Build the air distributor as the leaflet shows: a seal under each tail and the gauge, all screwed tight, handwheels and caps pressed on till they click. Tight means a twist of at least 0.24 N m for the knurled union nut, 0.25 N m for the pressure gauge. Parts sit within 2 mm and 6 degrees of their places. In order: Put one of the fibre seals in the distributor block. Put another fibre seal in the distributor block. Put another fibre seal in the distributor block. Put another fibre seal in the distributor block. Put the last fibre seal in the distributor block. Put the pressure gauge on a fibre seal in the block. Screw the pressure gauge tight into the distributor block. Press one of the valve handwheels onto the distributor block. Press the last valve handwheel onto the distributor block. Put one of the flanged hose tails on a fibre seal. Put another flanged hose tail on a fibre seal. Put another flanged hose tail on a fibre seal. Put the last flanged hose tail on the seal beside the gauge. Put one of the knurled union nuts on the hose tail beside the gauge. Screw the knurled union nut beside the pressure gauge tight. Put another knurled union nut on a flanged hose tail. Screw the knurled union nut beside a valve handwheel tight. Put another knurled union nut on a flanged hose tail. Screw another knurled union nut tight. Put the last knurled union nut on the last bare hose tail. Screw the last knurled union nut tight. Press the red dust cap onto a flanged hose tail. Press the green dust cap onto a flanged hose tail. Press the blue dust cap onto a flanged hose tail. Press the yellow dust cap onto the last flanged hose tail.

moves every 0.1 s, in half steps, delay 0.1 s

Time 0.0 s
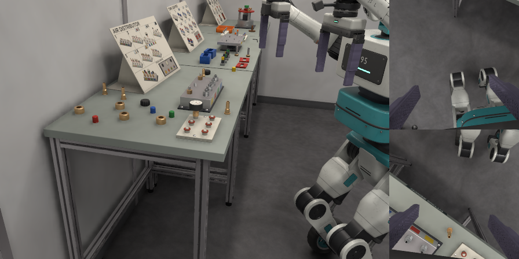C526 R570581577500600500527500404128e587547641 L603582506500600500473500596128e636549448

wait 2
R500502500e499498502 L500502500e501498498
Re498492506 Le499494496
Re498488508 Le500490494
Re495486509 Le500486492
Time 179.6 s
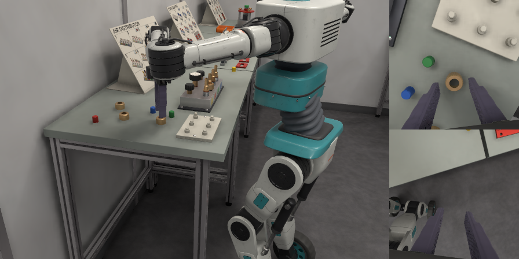C526 R593599674500600500563500578040e665554669 L472629540500600500528500404054e484561466

L500532500
L500526500
L500516500
hold
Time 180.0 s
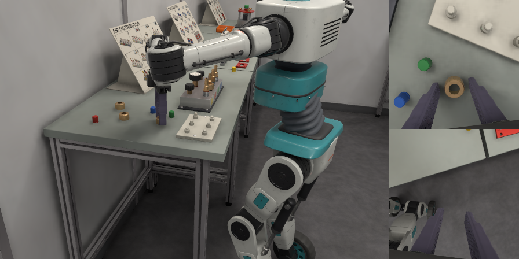C526 R593599674500600500563500578040e665554669 L472636540500600500528500404054e484563466

hold
L500500500500500500468
hold
hold
hold
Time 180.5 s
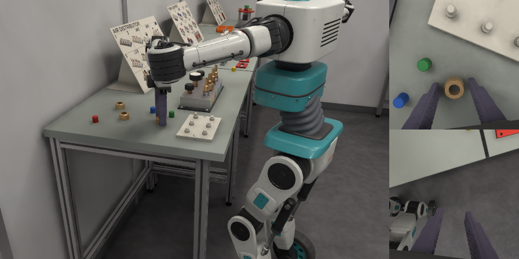C526 R593599674500600500563500578040e665554669 L472636540500600500528500404051e484563466

hold
hold
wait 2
L503480503500494500500
L510458509500490500500
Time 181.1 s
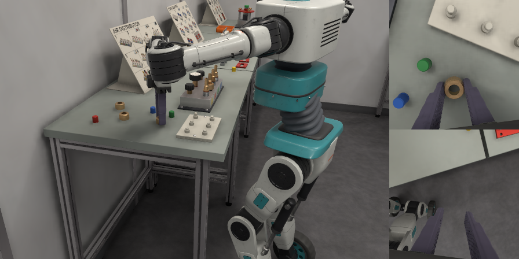C526 R593599674500600500563500578040e665554669 L473636540500600500529500404035e484563466

L528444528500484500500e485486525
L544440545500478500500e476486543
L545448547500460500500
L544460543500444500500
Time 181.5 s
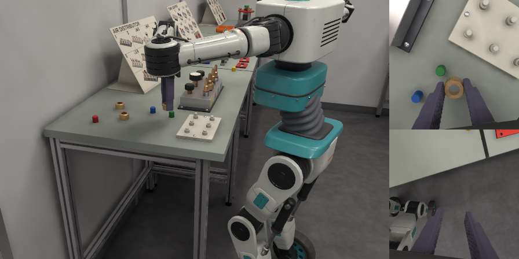C526 R593599674500600500563500578040e665554669 L479624548499600500543500410035e481561471

L548462546501436498500
L554456554501436498500
L562452562500438500500
L565452565500440500500e478480596
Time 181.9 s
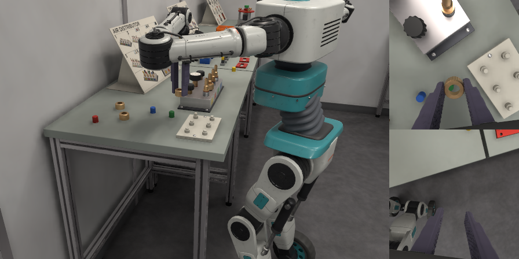C526 R593599674500600500563500578040e665554669 L490615559500600500580500440035e475560484

L562456562500438500500e485476593
L556460554501436498500e492470583
L548466546501434498500e499452564
L542474543501438498500e503456557
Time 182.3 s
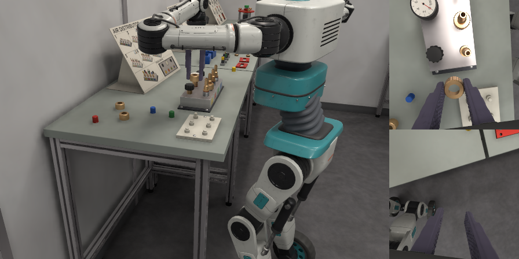C526 R593598674500600500563500578040e664554669 L503605572499600500598501483035e472555504

L546474546501458498500e506470562
L547478548502480501500e509480567
L533494532502492501500e507492543
L513508514501496498500e502504515
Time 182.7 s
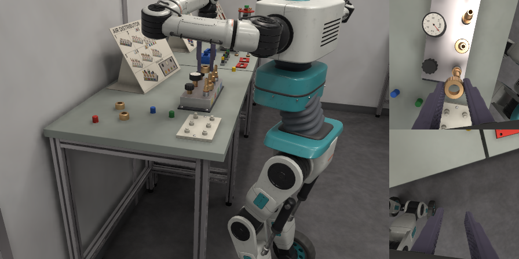C526 R593599674500600500563500578040e664554669 L512600582499600500600501509035e473547518

L501510502501498498500e500504500
hold
hold
hold
L501514498
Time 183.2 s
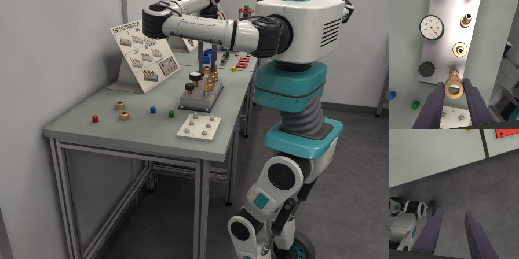C526 R593599674500600500563500578040e665555669 L513602583500600500599500511035e473547520

L501528498
L501530498
L500526500
L500532500
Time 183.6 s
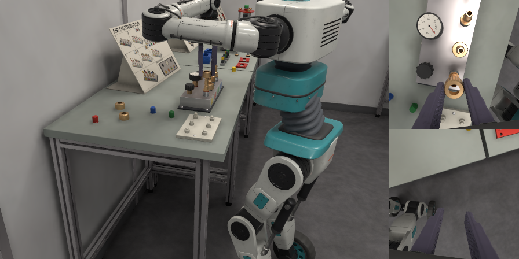C526 R593599674500600500563500578040e665555669 L513607582500600500599500511035e473550520

L500536500
L500532500
L500524500
L500520500
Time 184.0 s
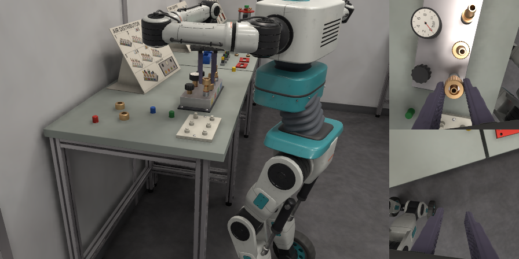C526 R593599674500600500563500578040e664555669 L513614582500600500599500511035e472554520

L500520500
L500520500
L500520500
L500520500
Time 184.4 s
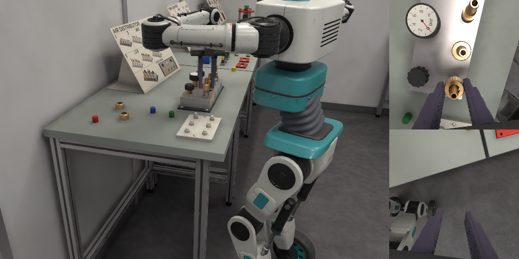C526 R593599674500600500563500578040e665555669 L513618582500600500599500511035e472556519

L500518500500506500500
L500510500500542500500
L499502502502580501500
L500502500502598501500e501498498
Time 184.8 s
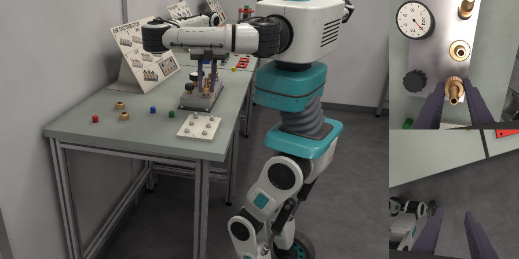C526 R593599674500600500563500578040e664555669 L513622582500600500600500497035e472558519

L500502500500602500500
L500502500500602500500
L499502502500602500500
L499502502500600500500e499492502
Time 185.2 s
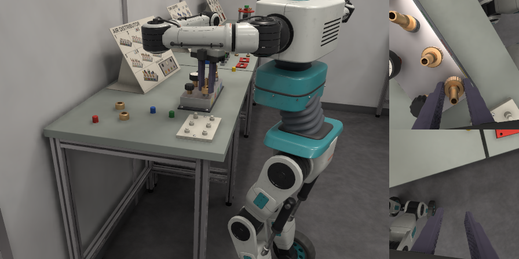C526 R593599674500600500563500578040e665554669 L513622582500600500564500423035e472558519

Re500502500 L499502502500600500500
L500502500500602500500
L500502500500602500500
L499502502500600500500
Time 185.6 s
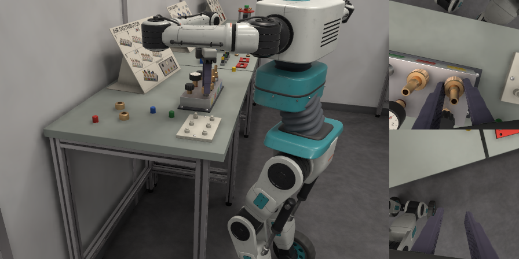C526 R593598674500600500563500578040e665554669 L513622582500600500492500400035e472556519

L499502502500600500500
L499502502500602500500
L499502502500602500500
L499502502500602500500
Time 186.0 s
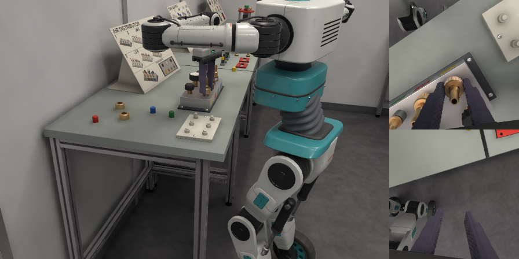C526 R593599674500600500563500578040e665554669 L513622582500600500432500427035e472557519

L499502502500600500500
L499502502500600500500
L499502502500594500500e500498500
L499502502500560500500
